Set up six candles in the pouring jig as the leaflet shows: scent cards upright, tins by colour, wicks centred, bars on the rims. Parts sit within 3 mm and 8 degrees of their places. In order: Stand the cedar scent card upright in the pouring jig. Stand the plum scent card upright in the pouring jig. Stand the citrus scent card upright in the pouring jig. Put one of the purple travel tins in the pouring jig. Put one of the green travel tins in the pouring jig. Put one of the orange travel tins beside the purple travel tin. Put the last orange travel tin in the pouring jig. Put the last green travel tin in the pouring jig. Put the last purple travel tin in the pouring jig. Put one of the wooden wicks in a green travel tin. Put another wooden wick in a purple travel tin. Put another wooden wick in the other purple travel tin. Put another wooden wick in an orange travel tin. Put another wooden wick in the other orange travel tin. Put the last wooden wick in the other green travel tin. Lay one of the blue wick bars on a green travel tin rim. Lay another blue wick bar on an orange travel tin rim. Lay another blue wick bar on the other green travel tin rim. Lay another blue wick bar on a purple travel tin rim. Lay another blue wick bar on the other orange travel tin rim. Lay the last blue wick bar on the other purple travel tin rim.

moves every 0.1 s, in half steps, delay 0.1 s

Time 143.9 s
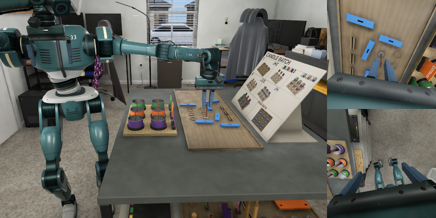C523 R401543454499600499405499470110e327500457 L548594481499600500400499496016e503544540

hold
hold
L500498500500500500484
hold
hold
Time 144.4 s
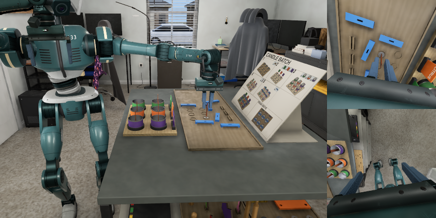C523 R401543454499600499405499470110e327500457 L548595481499600500400499496016e503544540

hold
hold
hold
L499488498
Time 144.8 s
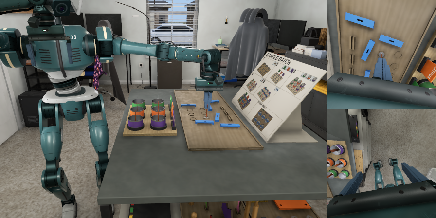C523 R401543454499600499405499470110e327500457 L548595481499600500400499495000e503544540

L499472498
L500448500
L499430503
L491414504
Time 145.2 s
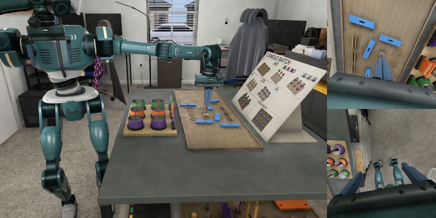C523 R401543454499600500405499470110e327500457 L548589481499600500400499496000e503542540

L479410506
L447432514
L419464523
L402490529
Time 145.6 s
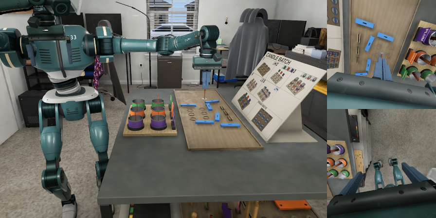C523 R401543454499600500405499470110e327500457 L543572482499600499400499496000e504537543

L396500531
L394504530
L394502530
L396502529499500503500
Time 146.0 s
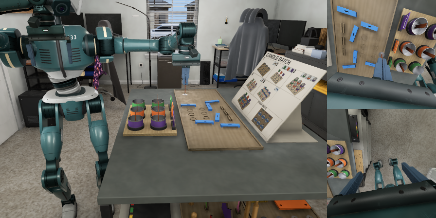C523 R401543454499600500405499470110e327500457 L522570489500600500400500496000e506538558

L396504529
L395502528501500502500
L393502528
L394502530
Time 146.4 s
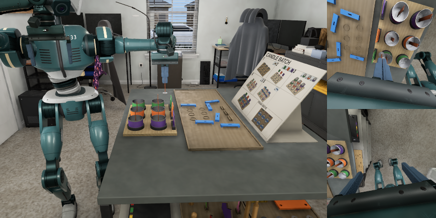C523 R401543454499600500405499470110e327500457 L500570495501600499400501496000e505538566

L396506529
L405524526
L419548523501500502500
L448568516
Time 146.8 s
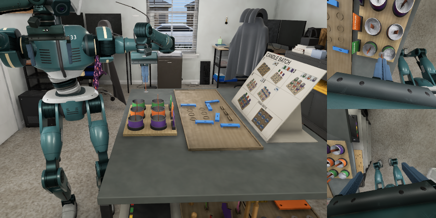C523 R401543454499600500405499470110e327500457 L479572501501600500400501496000e505538567

L479574506
L494562502
L498542501
L500520500498500501500
